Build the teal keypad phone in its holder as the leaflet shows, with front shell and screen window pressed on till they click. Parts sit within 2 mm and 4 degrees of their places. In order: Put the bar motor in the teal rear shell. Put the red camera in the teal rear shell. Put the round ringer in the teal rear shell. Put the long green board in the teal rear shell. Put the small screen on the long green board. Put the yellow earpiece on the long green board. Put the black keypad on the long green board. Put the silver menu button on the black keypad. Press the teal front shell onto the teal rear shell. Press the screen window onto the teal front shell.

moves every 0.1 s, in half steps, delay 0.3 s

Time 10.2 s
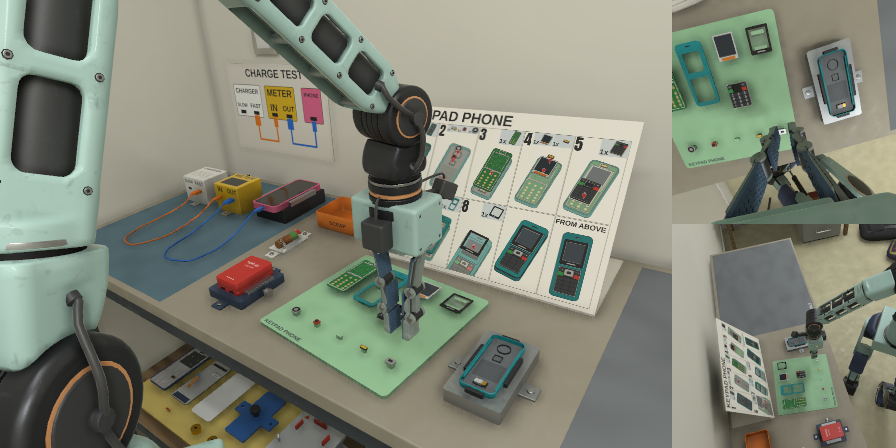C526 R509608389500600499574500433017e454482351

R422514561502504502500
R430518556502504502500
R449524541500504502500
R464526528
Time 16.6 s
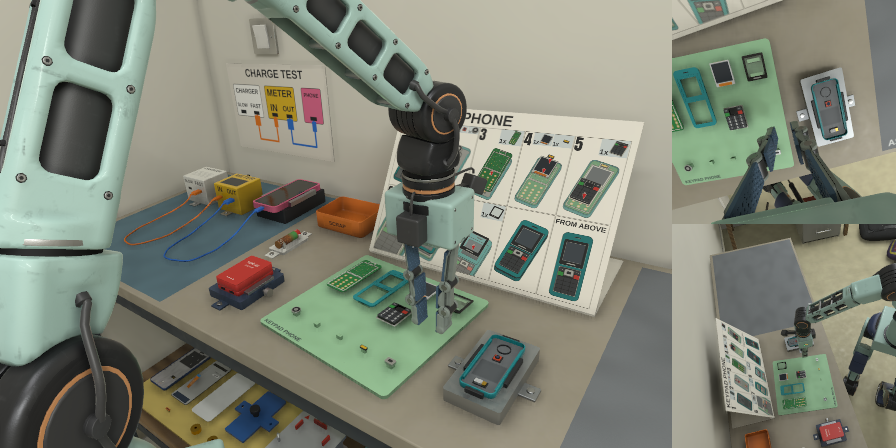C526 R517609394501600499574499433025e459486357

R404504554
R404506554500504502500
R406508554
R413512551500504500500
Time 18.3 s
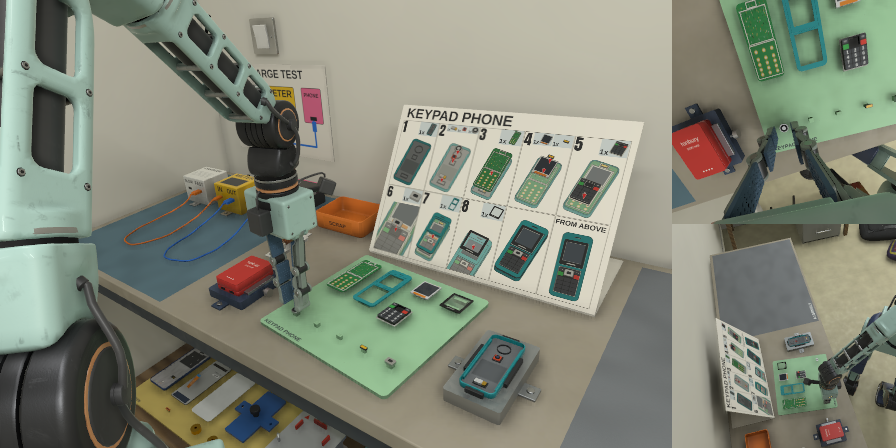C526 R469616423500600499570500428025e438488365

hold
hold
R500500500500500500487
hold
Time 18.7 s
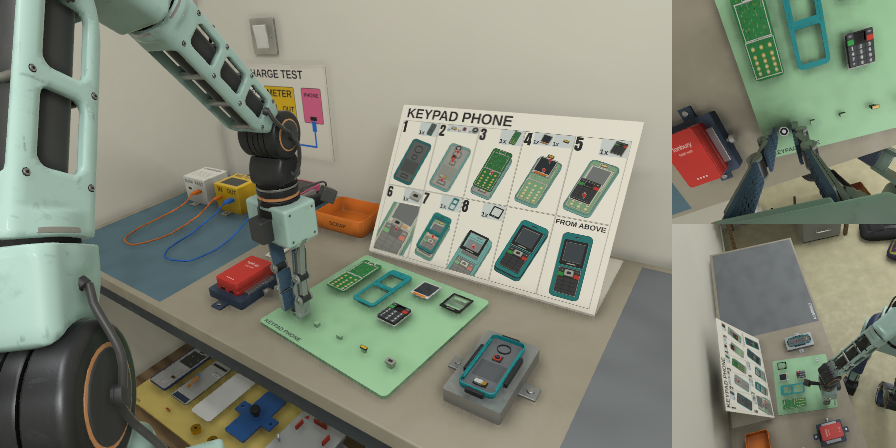C526 R469620423500600499569499428025e438489367

hold
hold
hold
R500500500500500500496
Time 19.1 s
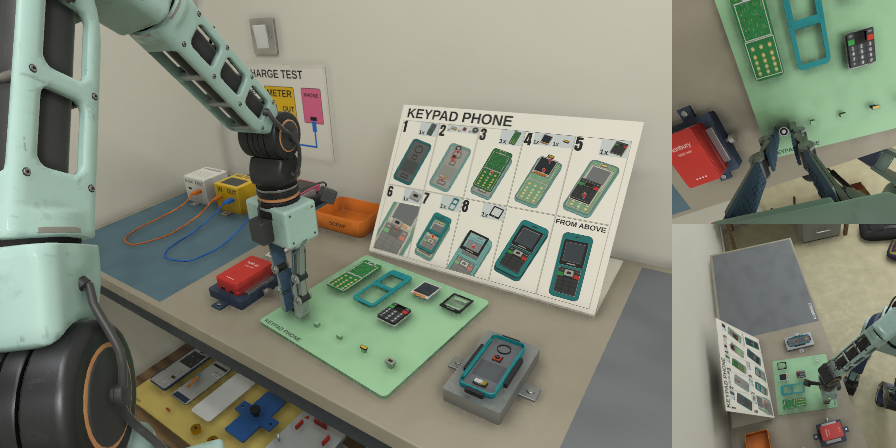C526 R469620423500600499569499428016e439489367

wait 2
R500488500
R504476498
R523466489500498500500
R543462479
R570464464500496500500
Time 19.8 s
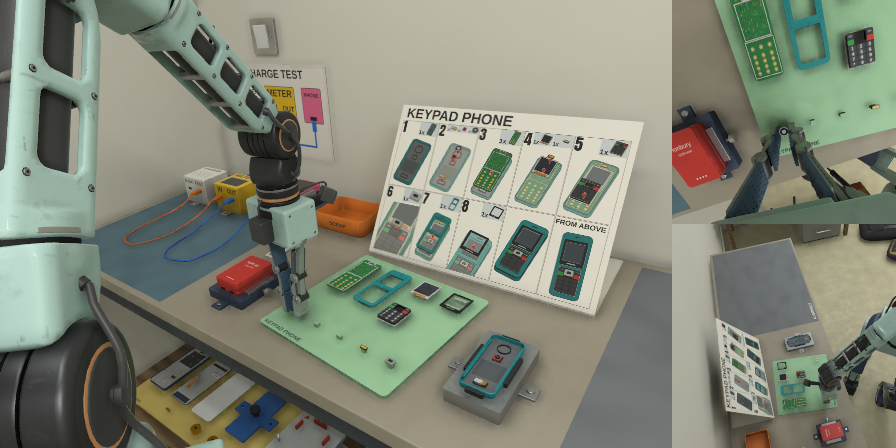C526 R469619423500600499569499428015e438489367

R591472454
R599482452500496500500
R601488450
R599492450500496500500
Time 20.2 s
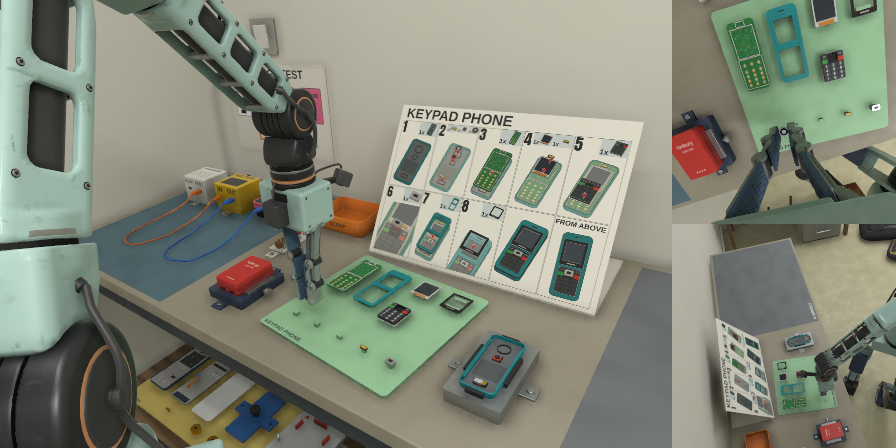C526 R479611418500600499571499429015e442486361

R599496450500496498500
R599500450498496498500
R601502450498496498500
R603504450
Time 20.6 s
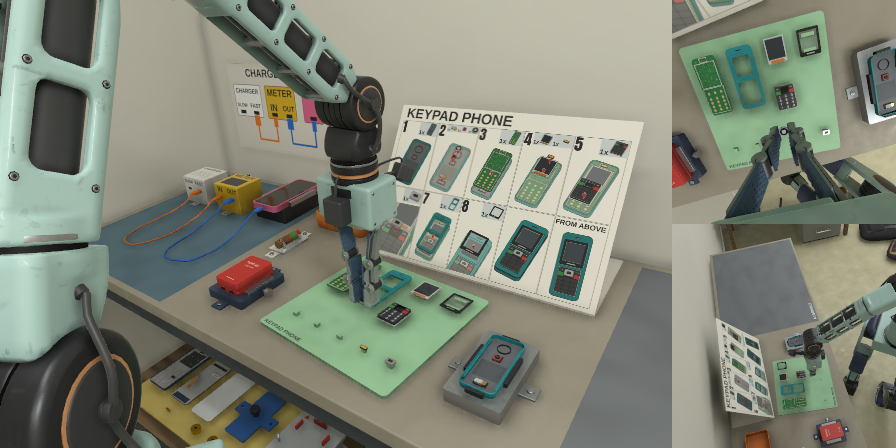C526 R500608407499600500573500431015e451485358

R599508452500496498500
R593510454
R583514459500496498500
R564518468
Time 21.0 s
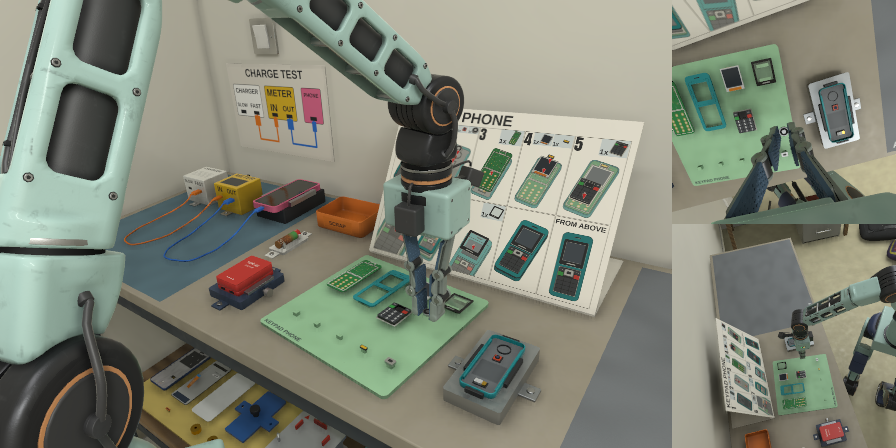C526 R519608397499600499574500433015e461488359

R543520479500498498500
R525518490
R508514497
hold
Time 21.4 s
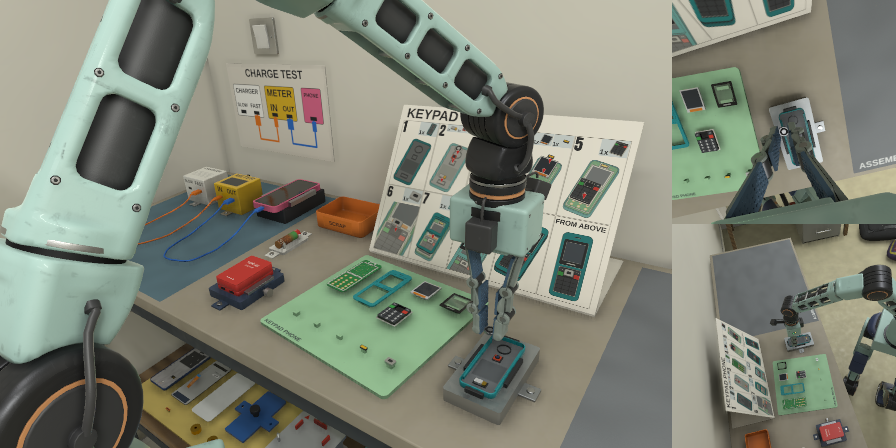C526 R539611388500600499576500435015e472493360

R498502500
hold
hold
R500506500
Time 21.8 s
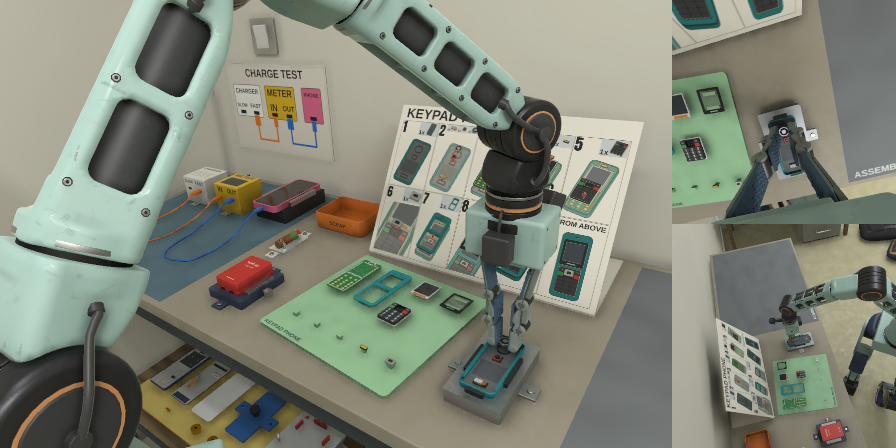C526 R543615385500600499577499436015e475495360

R500510500
R500510500
R500506500500500500510
R500502500500500500503
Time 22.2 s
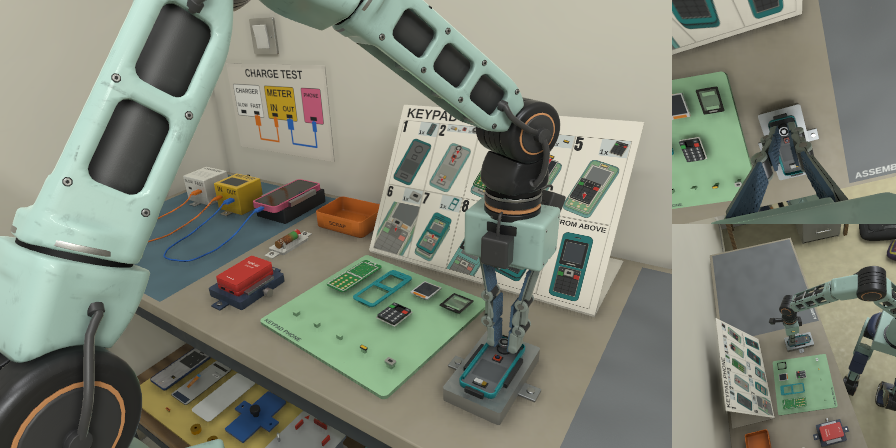C526 R543615385500600499577499436015e475495360

hold
hold
hold
hold
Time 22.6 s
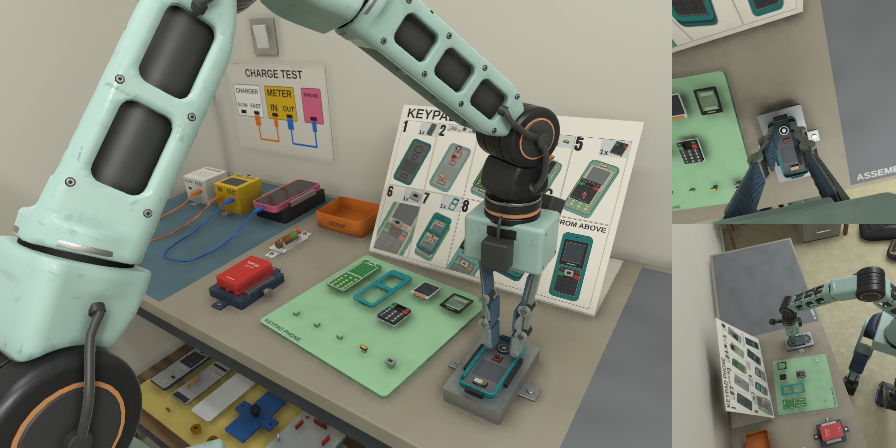C526 R543616385500600499577499436022e475495361

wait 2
R500490500
R496478504500500500535
R483472519
R467474540500502502500
R452478563500504500500
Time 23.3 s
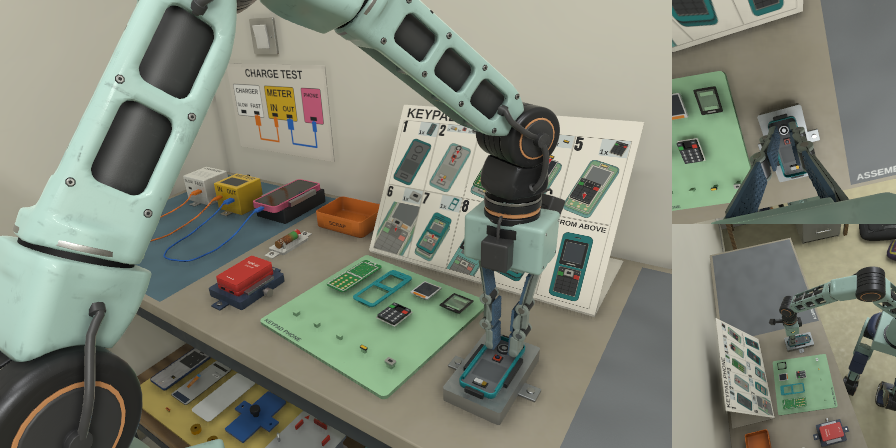C526 R543616385500600499577499436018e475495360

R439484576500504500500
R433490584500504500500
R435492584500504500500
R435496582e464508532
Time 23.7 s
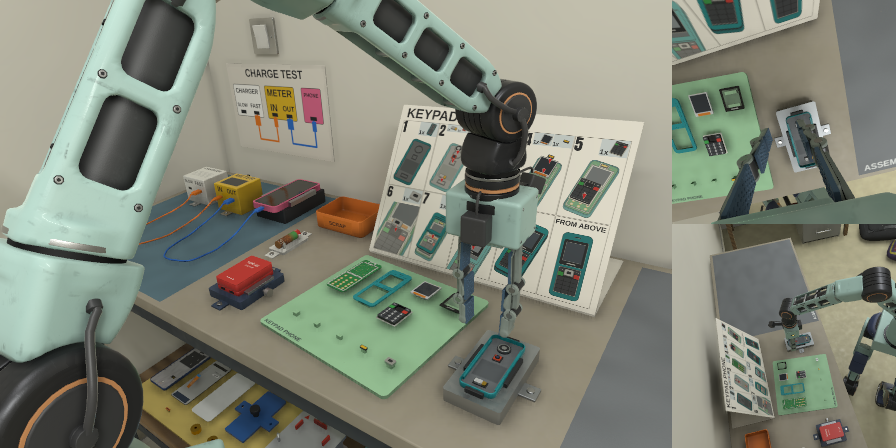C526 R537610393500600499576499434052e470493361

R433500582500504502500
R431504584
R435504584502504500500
R435506582502504500500
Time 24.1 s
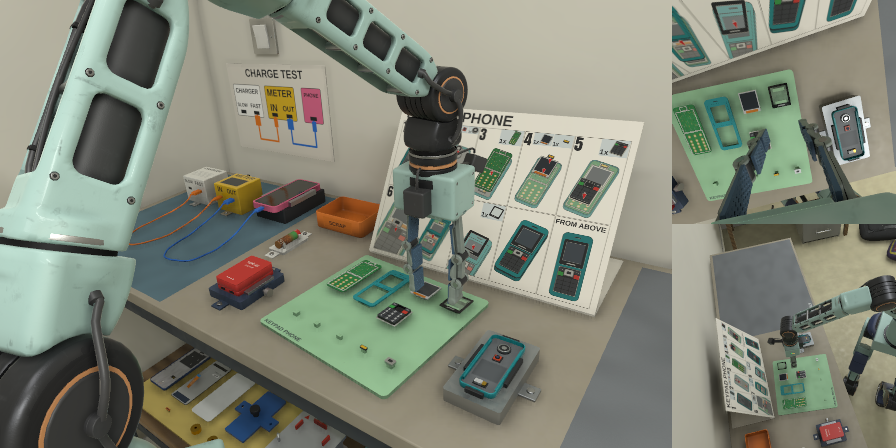C526 R524608409501600499574499433053e461493367

R435510582500504500500
R439518576500504500500
R448520565
R463524548502502500500
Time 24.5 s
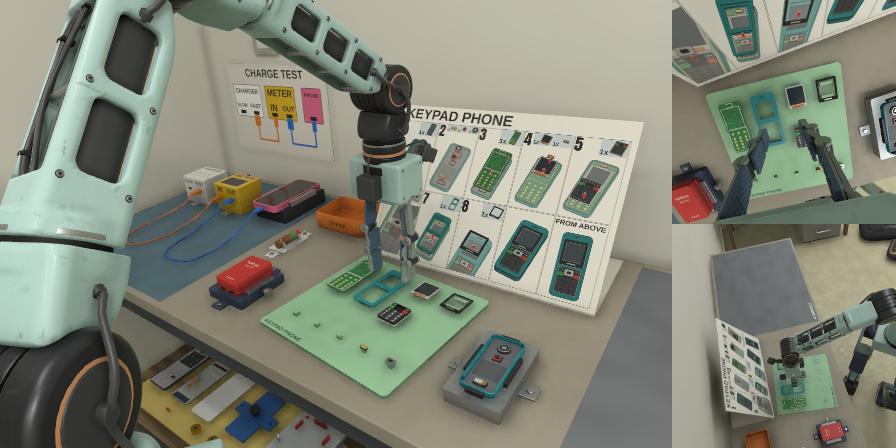C526 R508609430500600499572499430053e455497374

R474526534502502500500
R487524517
R496516506
R500508500
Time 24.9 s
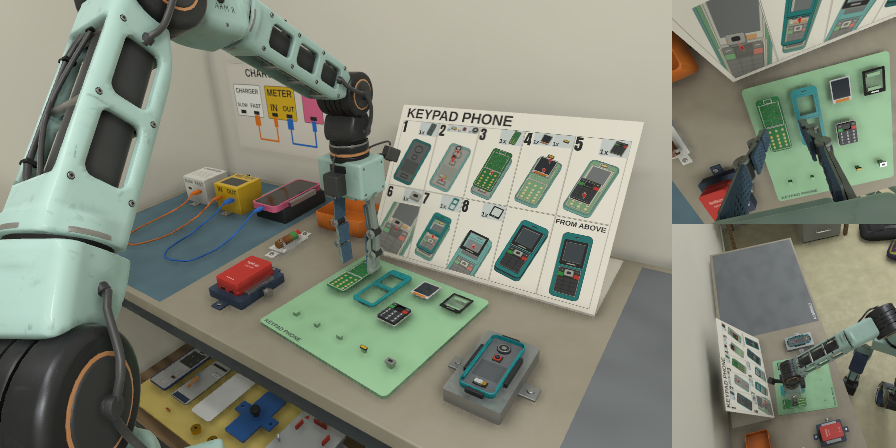C526 R497613444500600498570499429053e450503382

hold
hold
R500508500
R500518500502500502500
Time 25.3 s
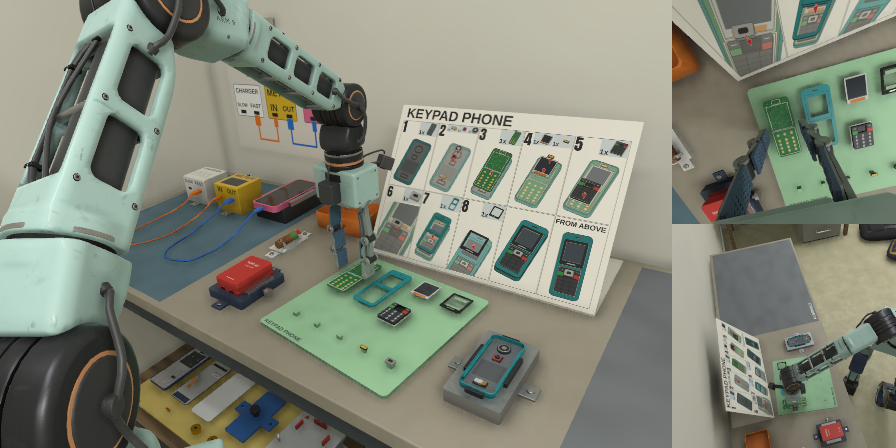C526 R495617446500600499570499428053e450505384

R500516502
R500508500
hold
R500502500
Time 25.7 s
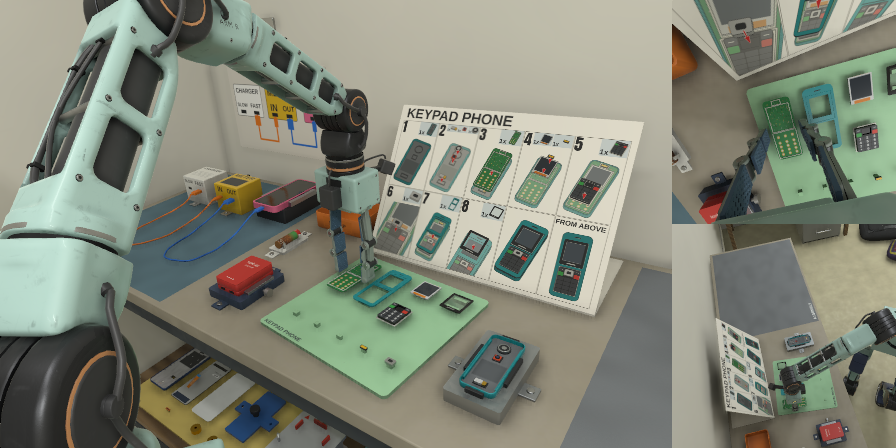C526 R495620446499600500570500428053e451506384

hold
R500500500500500500488
hold
hold
hold
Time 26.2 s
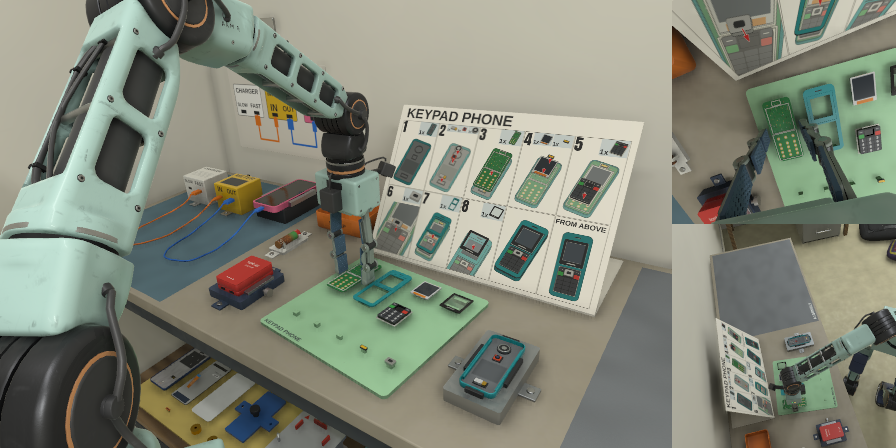C526 R495620447499600500570500428053e451506385

hold
R500500500500500500496
hold
hold
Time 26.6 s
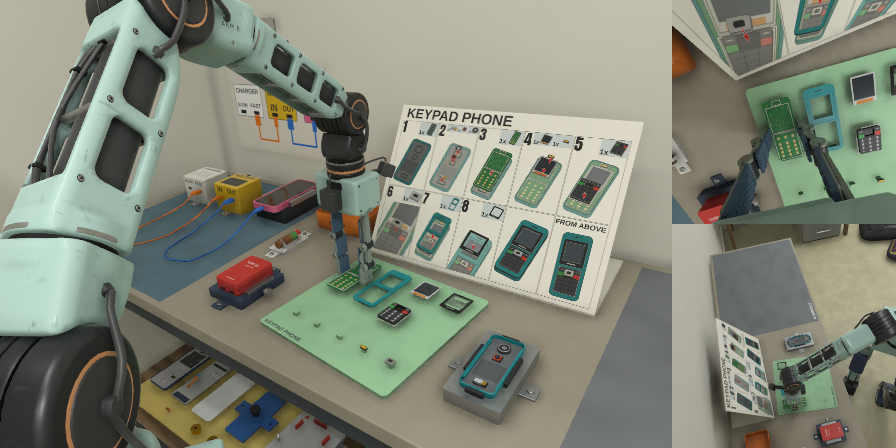C526 R495620446499600500570500428044e451506384

R500488500
R502476496
R513464481
R524460461500498500500
R540462438500496500500
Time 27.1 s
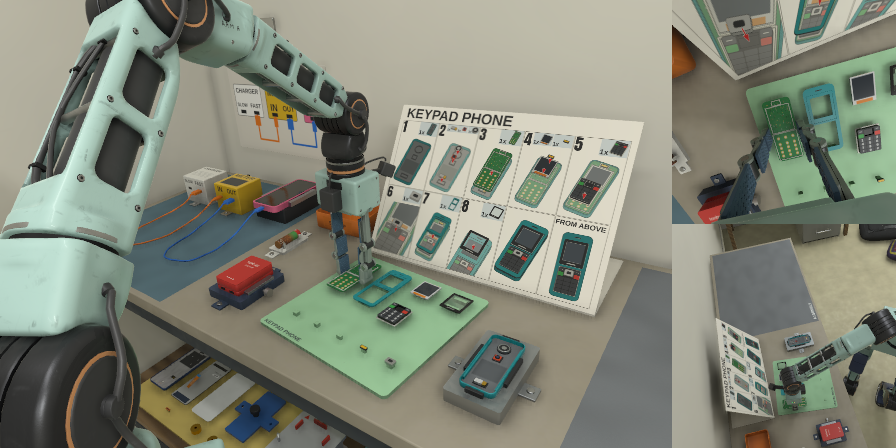C526 R495620446499600500570500428043e451506384

R551470419498496500500
R558480409
R560486406498496500500
R558492407
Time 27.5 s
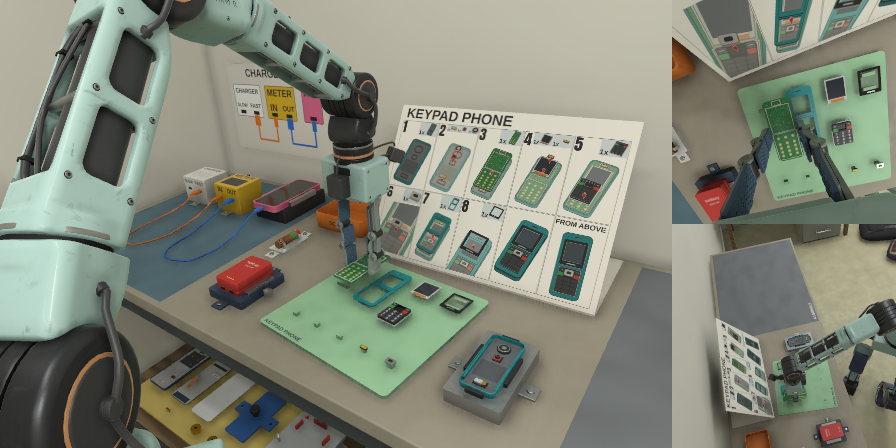C526 R500611438500600500571500429043e452499378

R558496407498496500500
R560498406498496500500
R560500408500496500500
R558504407500496500500
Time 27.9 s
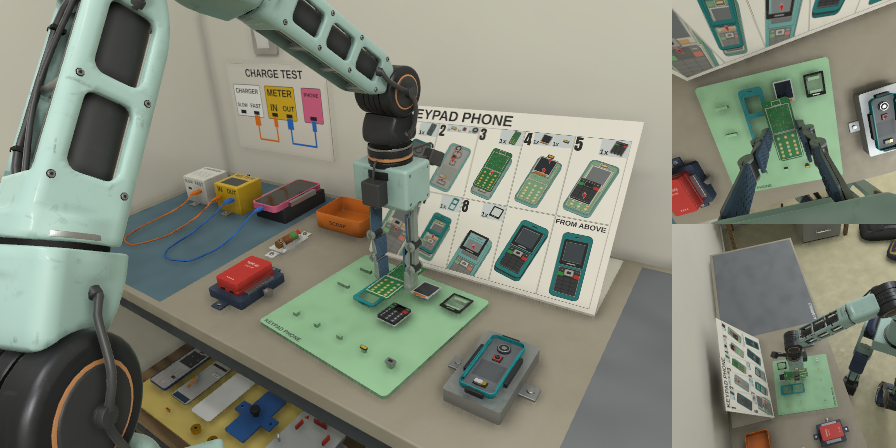C526 R513608419500600500573500431043e457492368

R558508409498496500500
R553510417
R547514427498498498500
R536518442
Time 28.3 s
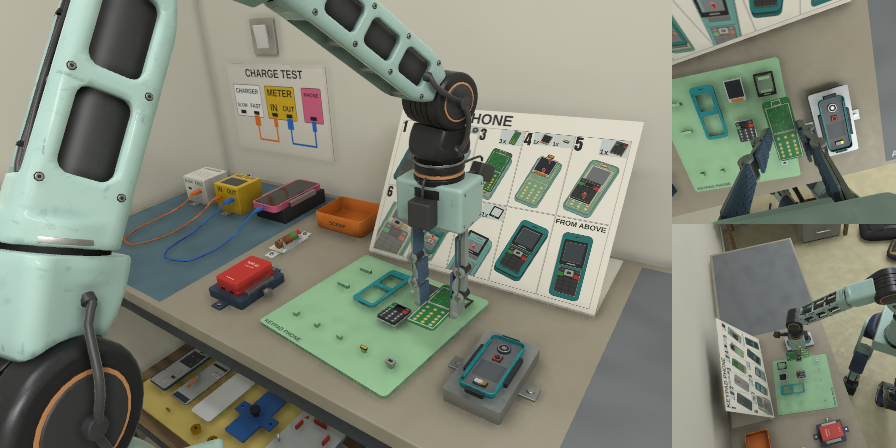C526 R524608400499600500575501433043e463489360

R527520458500498500500e518508501
R515520477500498500500e512508507
R504516492e506506504
hold
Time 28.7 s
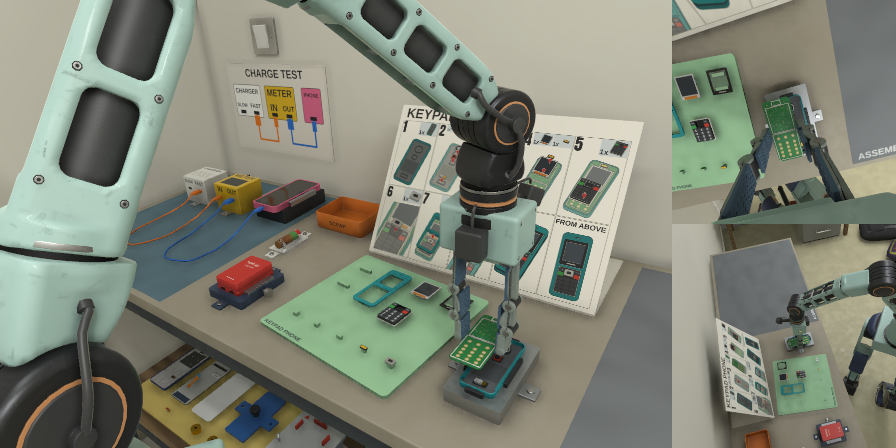C526 R535611382500600500576500435043e469489356

hold
hold
R500504502
R500506502
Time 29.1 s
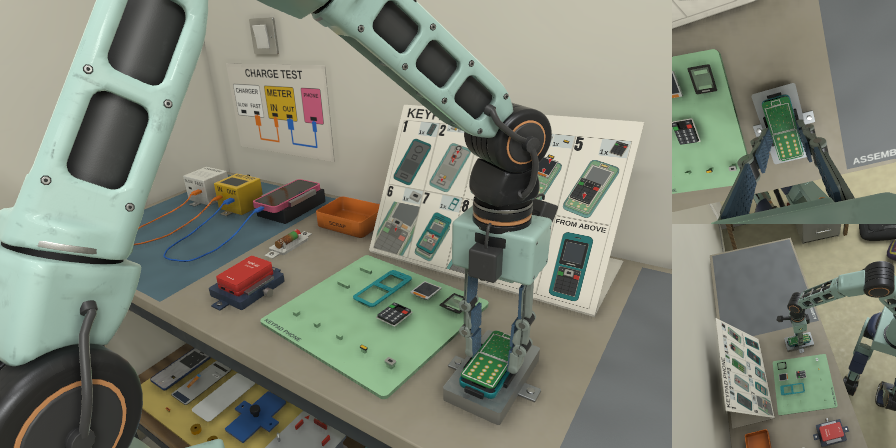C526 R537615378500600500577500436043e471491357

R500506500
R500504500500500500510
R500502500500500500503
hold
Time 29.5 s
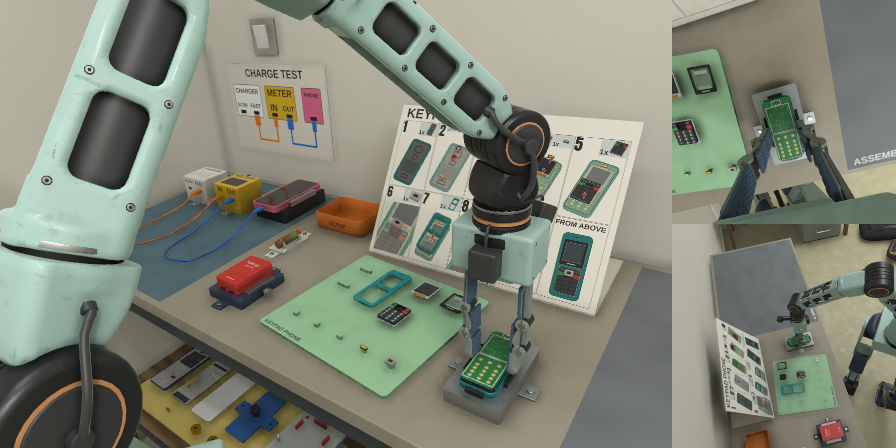C526 R537615379500600500577500436043e471491357

hold
hold
hold
hold
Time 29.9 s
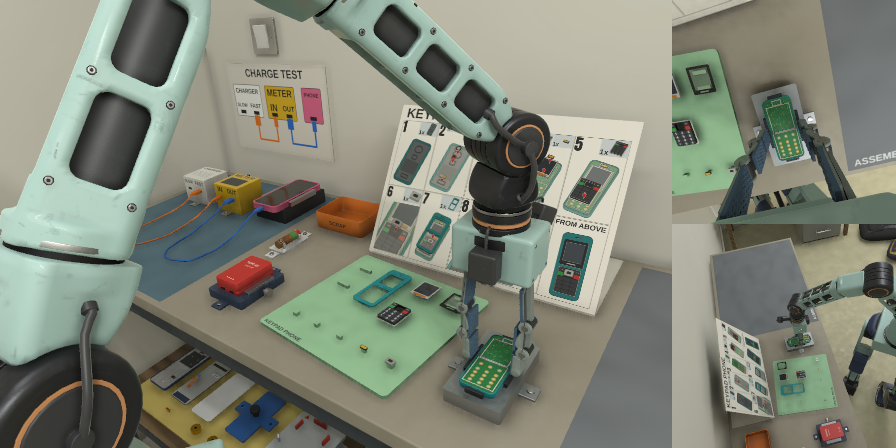C526 R537616379500600500577500436047e471491357

R500490500
R500478504500500500497
R495470522500502500500
R487470545498504500500
R479476573498504500500
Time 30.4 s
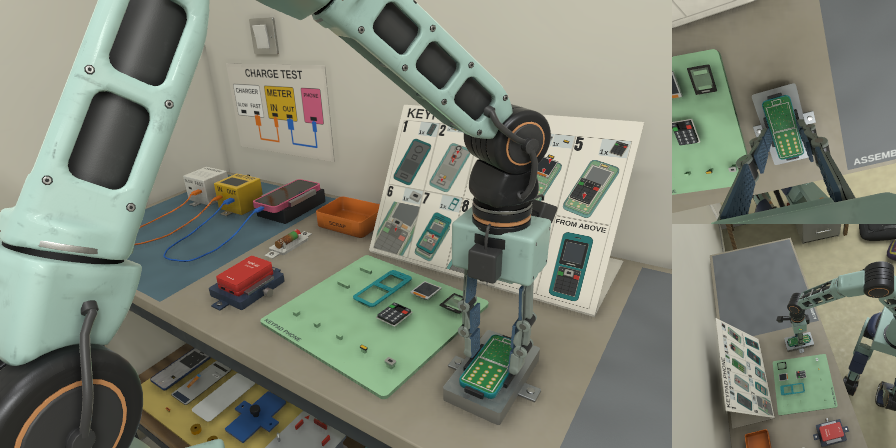C526 R537614379500600500577500436047e471491357

R476484591500504500500
R474492601500506500500
R474498601
R472504600502504502500
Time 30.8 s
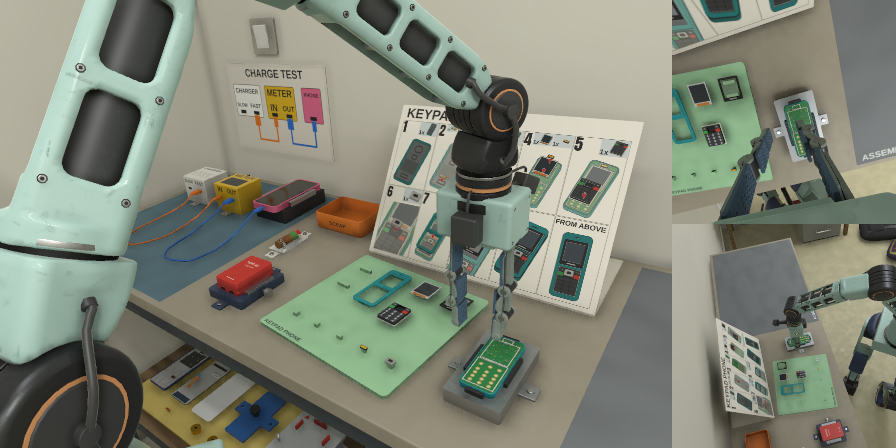C526 R534608391500600499575499434044e467490359

R474510597502506500500
R476516589502506500500
R479522579500504500500
R484530559502504500500
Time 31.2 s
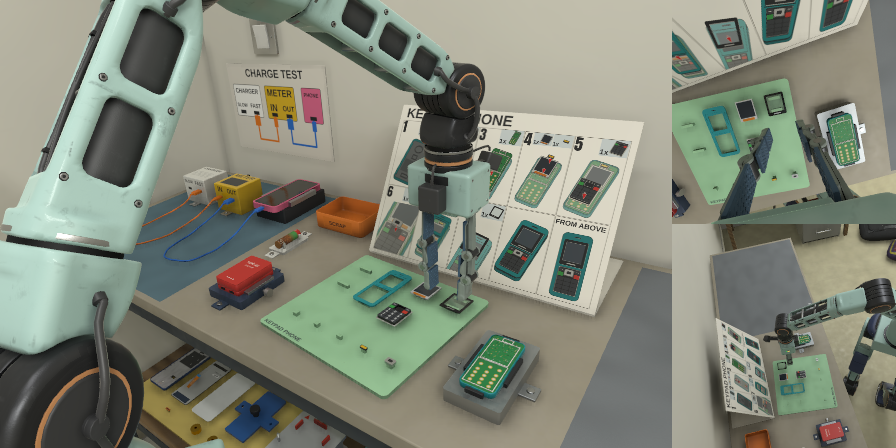C526 R528608413499600499572500431044e465495368

R490532535
R497524516502502500500
R500516506
R500508500
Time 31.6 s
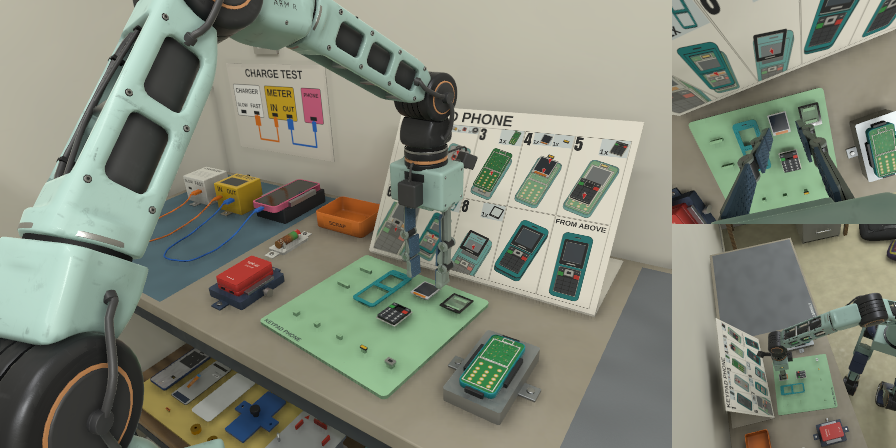C526 R525613427499600498570499429044e465503377

hold
hold
hold
R500510500
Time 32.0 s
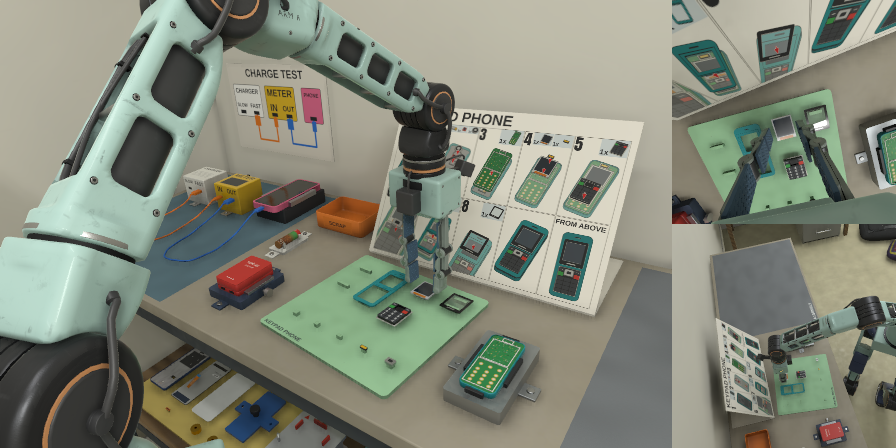C526 R524617429499600499569500428044e465505379

R500520500
R500520500
R502510502
hold
R500502500
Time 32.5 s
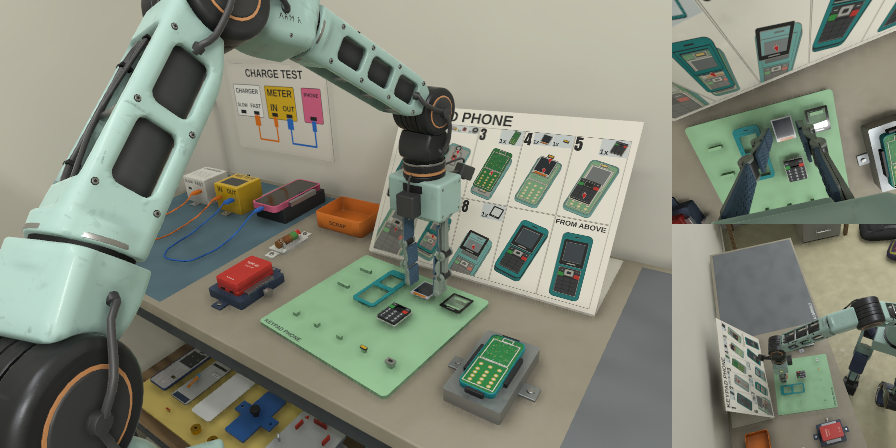C526 R524619429499600499569500428044e466506380

R500500500500500500488
R500500500
hold
hold
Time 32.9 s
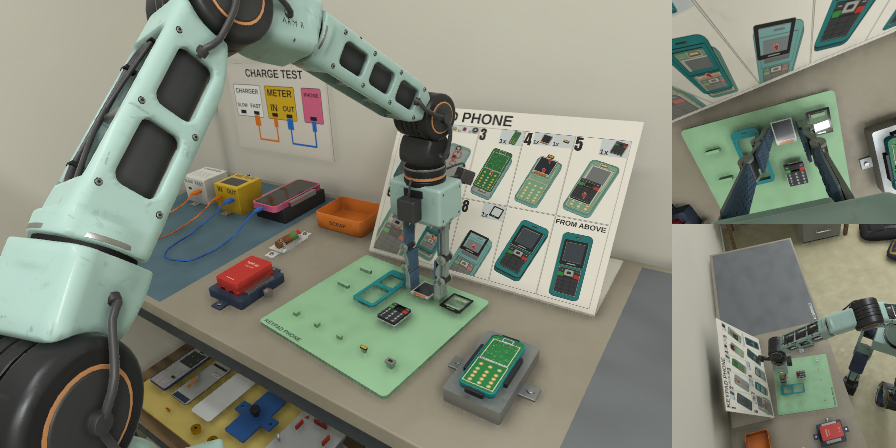C526 R524620429499600499569500428044e466507380

hold
R500500500500500500496
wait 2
R500490500
R500478498
R505464486500498500500
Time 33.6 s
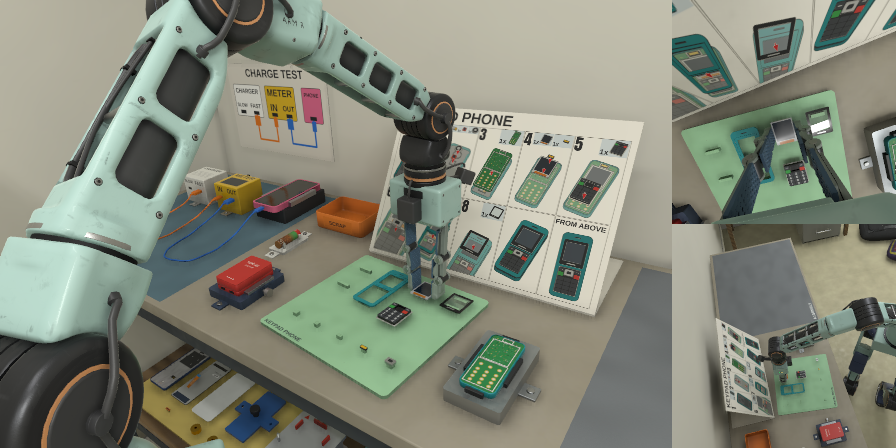C526 R524620429499600499569500428034e466507380

R512456469500496500500
R522458441500494500500
R529466420
R534478408500496500500
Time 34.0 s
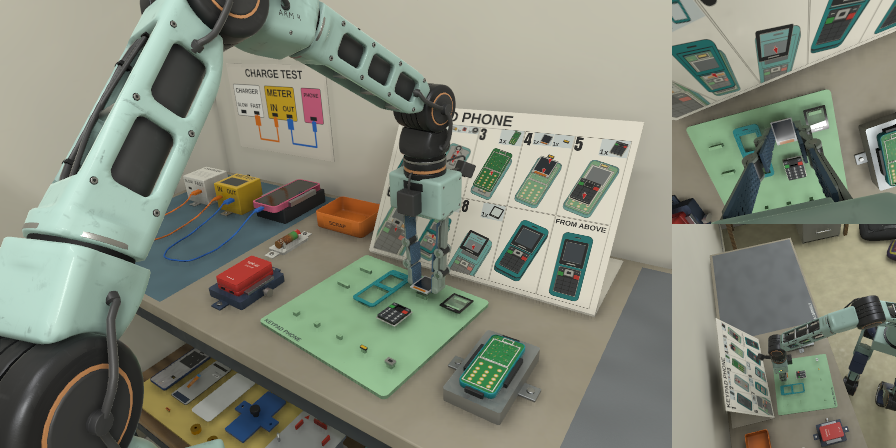C526 R525616428499600499570500428034e465504378

R534488406498494500500
R534498408498494500500
R536504408498496500500
R533508416498496500500
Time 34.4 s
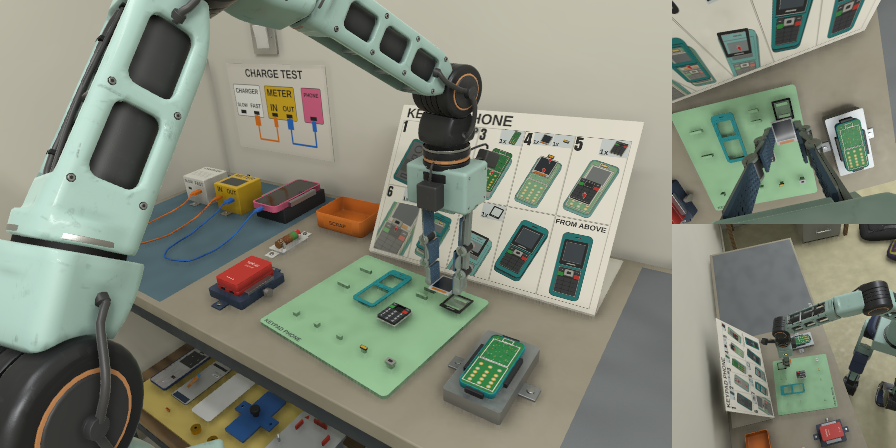C526 R530609415500600500572500430034e466496368

R527514426498496500500
R520520443500496500500
R514524461500496500500
R507522480
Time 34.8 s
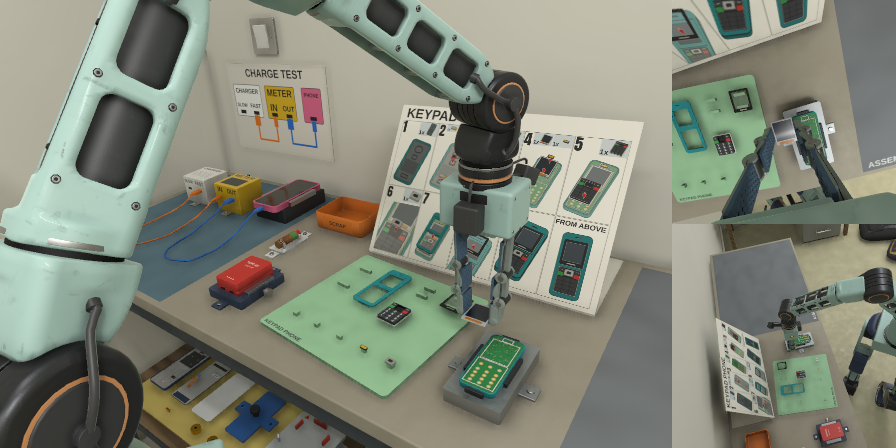C526 R538609392500600500575500434034e470492361

R502516494
hold
hold
hold
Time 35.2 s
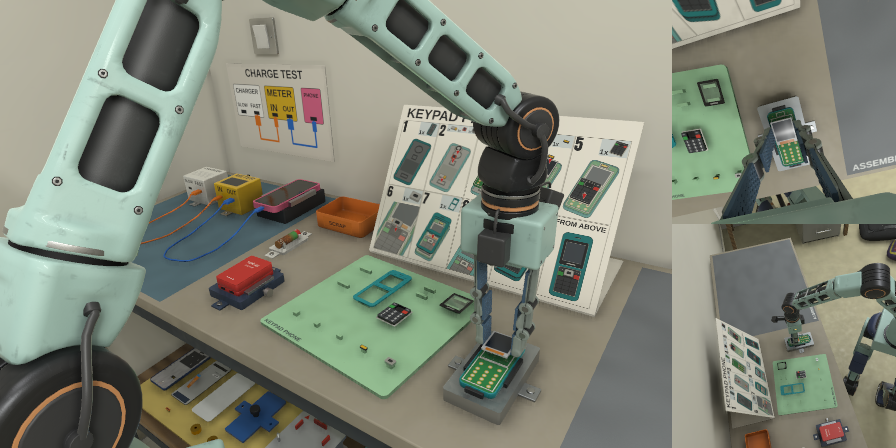C526 R541613383499600500577500436034e473493358

R500504500
R500508500
hold
R502504500500500500510
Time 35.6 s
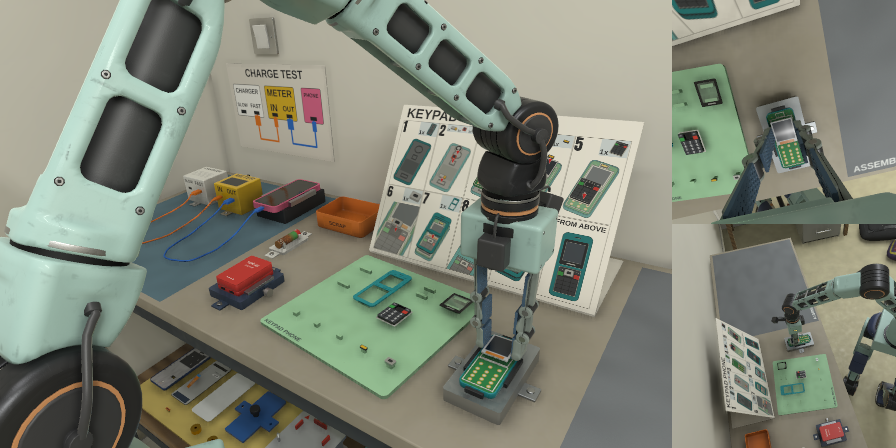C526 R541614383500600499577500436034e474493359

R500502500500500500503
hold
hold
hold
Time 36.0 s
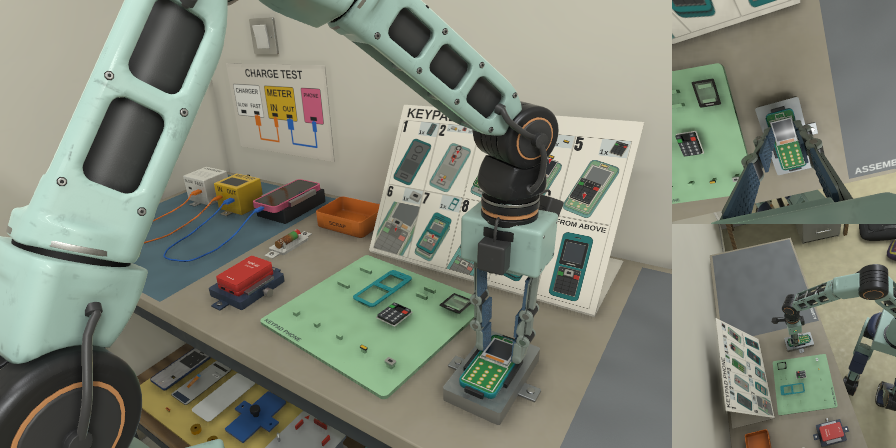C526 R541615383500600499577500436036e474493359

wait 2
R500490500
R498480502500500500484
R482470507500502500500
R461470512500504500500
R437474518500504500500
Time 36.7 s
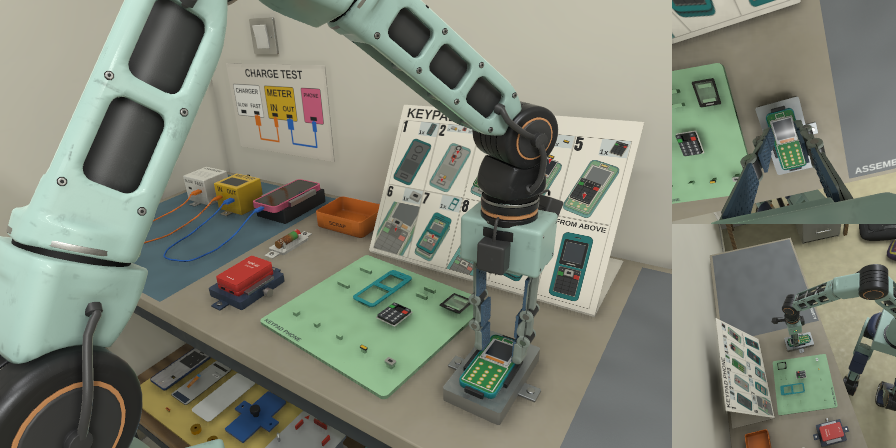C526 R541615383500600499577500436038e474493359

R418482525500504500500
R410492528500504500500
R412498529500506502500
R410504528500506502500
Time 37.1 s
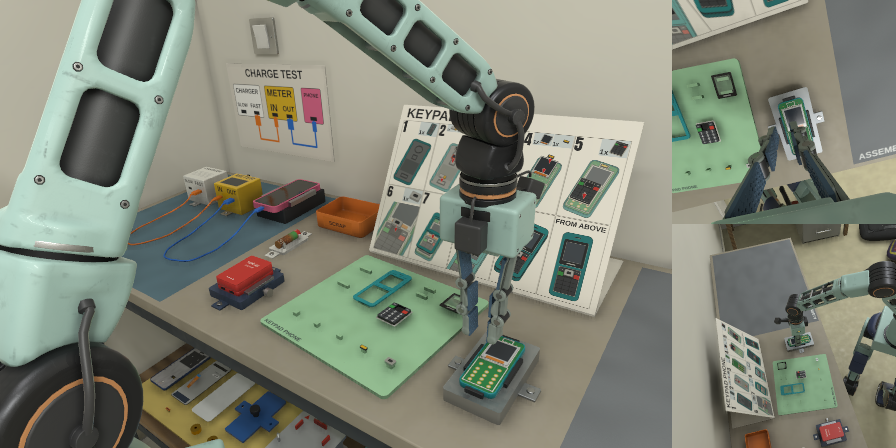C526 R533609386500600500575500434022e467488356

R412510527500504502500
R418518525500504502500
R433524522500504502500
R451530515500504502500e483504517
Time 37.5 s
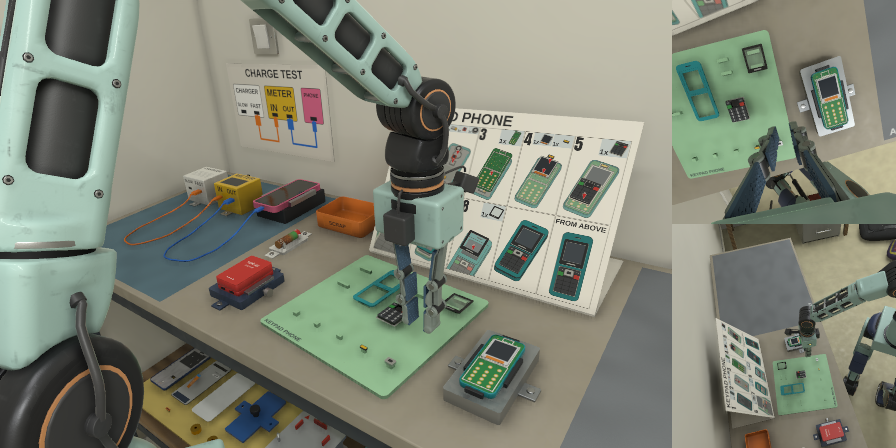C526 R513608392500600500572500431022e456484353

R469532510
R486526505500502500500
R496516500
hold
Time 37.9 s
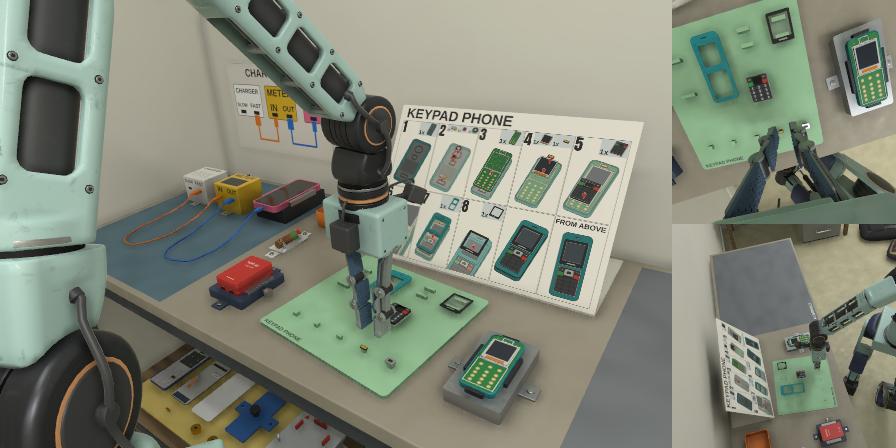C526 R499613397500600499570500429022e450483354

hold
hold
R500510500
R502520500500500502500
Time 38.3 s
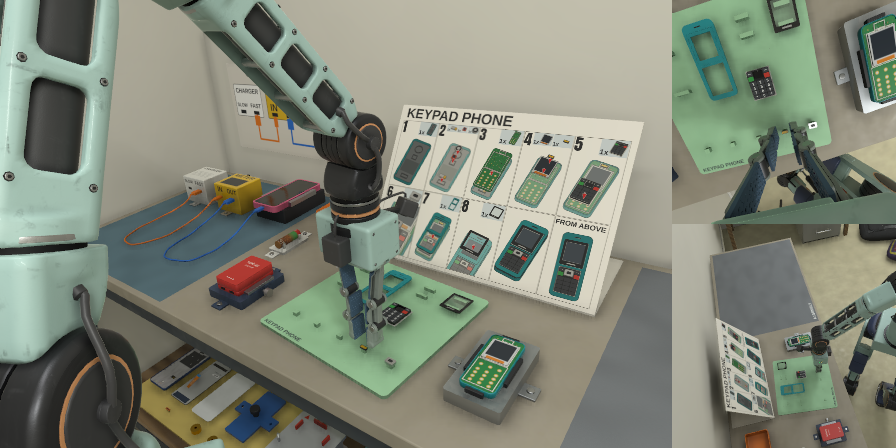C526 R497617397500600499570500428022e450484357

R502518500
R500510500
R498504500
R500502500
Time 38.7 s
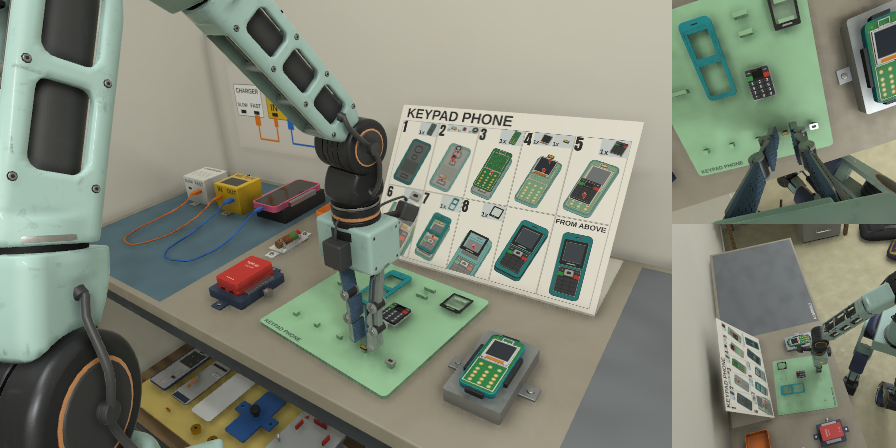C526 R497619397499600499570500428022e451485358

hold
R500500502500500500488
hold
hold
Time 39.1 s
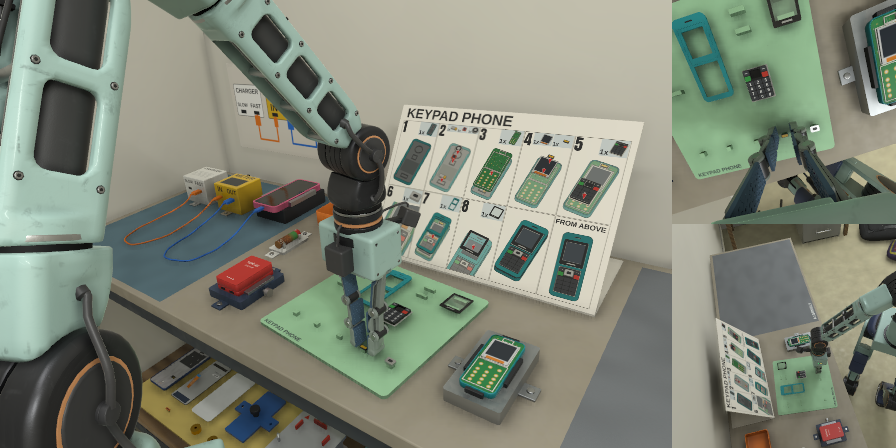C526 R497620397499600499570500428022e452486359

hold
hold
hold
R500500500500500500497
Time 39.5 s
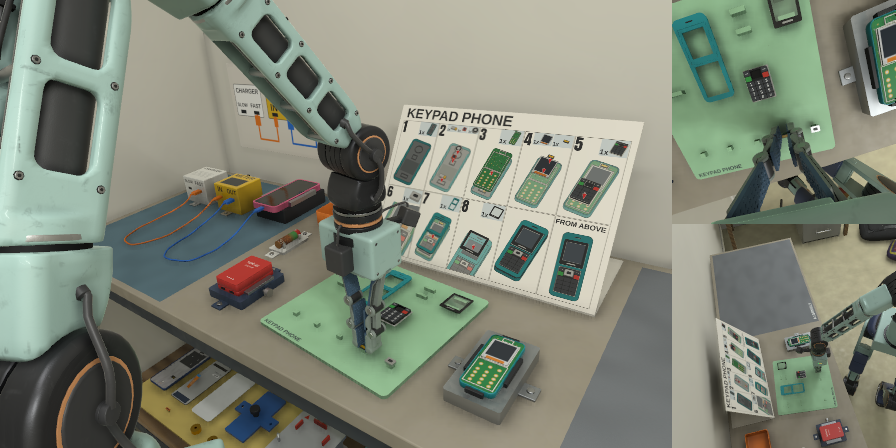C526 R497620397499600499570500428012e452486359

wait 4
R500490500
R502478498
R516464497500498500500
R534456494500496500500
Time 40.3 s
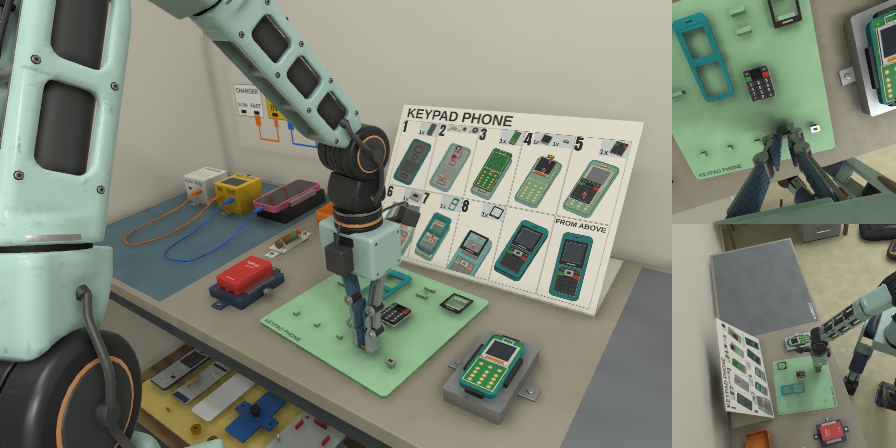C526 R497620397499600499570500428012e452486359

R563458490500496500500
R585468487500496500500
R597480486500494500500
R601488484
